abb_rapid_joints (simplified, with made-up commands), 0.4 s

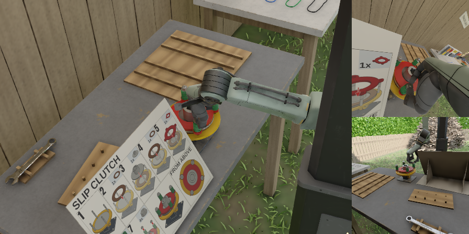R joints -101 1 104 -33 -88 63, 100 462 142, 0 1 -100, 83 56 0, 3, tips 21 39 129, 24 69 131, 8 53 77, -13 50 69. Torso joints 833. Base. Camera -866 82 1149, 66 31 -69, 37 -93 -6
MoveAbsJ [-100.6,0.6,104.3,-33.3,-88.1,62.6], v10, fine, tool0;
g_MoveTo 3.5;
Set_thumb [21.4,38.8,128.5];
Set_index [24.3,69.4,130.8];
Set_middle [8.2,53.3,76.9];
Set_ring [-13.4,50.3,68.8];
Set_torso [832.7];
Set_base [0.0,0.0,0.0];

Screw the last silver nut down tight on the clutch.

MoveAbsJ [-103.0,5.6,98.2,-37.5,-99.1,79.0], v80, fine, tool0;
g_MoveTo 4.3;
Set_thumb [21.4,37.8,128.5];
Set_index [24.4,70.5,130.8];
Set_middle [8.2,52.3,77.9];
Set_ring [-13.4,50.3,69.8];
